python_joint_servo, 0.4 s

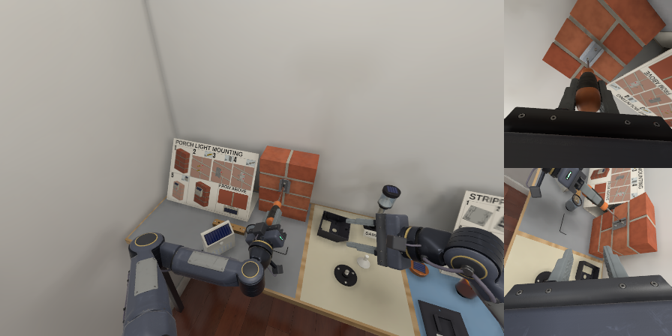R joints 56 78 115 115 100 -70 -60, 467 -101 285, 41 70 -58, 68 19 71, 48. L joints 47 91 68 131 -16 -87 119, 535 121 201, 100 0 -1, -1 83 -55, 29. Torso joints 518. Base. Camera 56 29 748, 76 27 -59, 33 -94 0
right.servo_j([0.969, 1.368, 2.001, 2.008, 1.751, -1.223, -1.040])
right.gripper.move(0.048)
left.servo_j([0.818, 1.585, 1.193, 2.287, -0.275, -1.512, 2.079])
left.gripper.move(0.029)
torso.move(0.518)
base.move(0.000, 0.000, 0.000)

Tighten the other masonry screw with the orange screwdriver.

right.servo_j([0.969, 1.368, 2.000, 2.007, 1.750, -1.223, -1.040])
left.servo_j([0.833, 1.634, 1.224, 2.255, -0.301, -1.467, 2.164])
left.gripper.move(0.000)
